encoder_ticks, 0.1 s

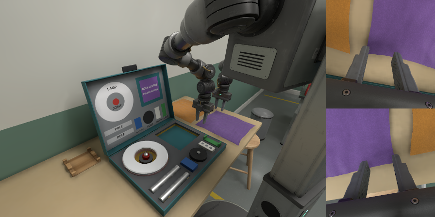R joints 69 29 -114 91 -56 -19 42, 453 -231 39, 0 0 -100, 95 31 0, 36. L joints 69 -7 -118 83 -62 -18 109, 386 -14 40, 0 0 -100, -95 -32 0, 36. Torso joints 899. Base. Camera -225 582 546, 77 -43 -47, -48 -88 2
2838,2378,757,3088,1407,1835,2529,36,2832,1974,700,2989,1344,1845,3284,36,899,0,0,2048

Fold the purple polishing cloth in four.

2833,2375,756,3080,1413,1835,2523,36,2827,1971,698,2978,1348,1846,3277,36,899,0,0,2048
